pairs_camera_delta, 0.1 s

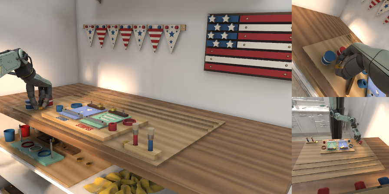R -490 37 1209, -1 96 27, 32 -25 91, 18, tips 20 36 149, 31 73 150, 8 73 150, -13 49 73. Base. Camera 380, 2 -97 -24

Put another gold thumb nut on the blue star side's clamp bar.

position x=+0 y=-11 z=-3 grip=-15 thumb thumb_x=+1 thumb_y=+8 thumb_z=-2 index index_x=-1 index_y=-4 index_z=-1 middle middle_x=+0 middle_y=-4 middle_z=-1 ring ring_x=+0 ring_y=+1 ring_z=-3 | base forward=+0 left=+0 turn_left=+0.0
